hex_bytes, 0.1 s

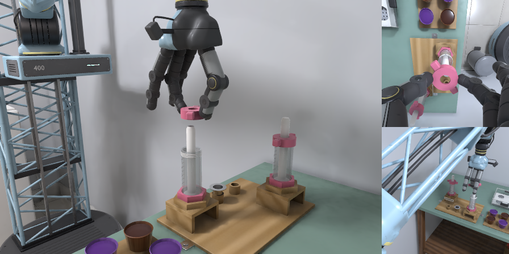R 3 109 585, 0 100 1, -68 -1 73, 43, tips 0 -34 175, 30 95 176, 0 32 177, -30 95 176. Camera 1164, 0 25 97, 100 1 0

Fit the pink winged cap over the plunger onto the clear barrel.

80E8008058028017F5D0E800800800800800800800800800800800800
